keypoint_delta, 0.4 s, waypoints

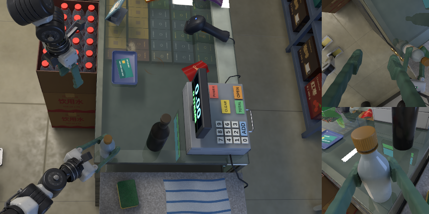R 21 1290 416, 67 38 64, 69 0 -72, 43. L -114 1113 577, 16 98 -7, 72 -17 -67, 50. Camera 2309, 14 91 40, 99 -15 0

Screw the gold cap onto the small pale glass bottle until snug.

R500502500475500525523500475 L500500500
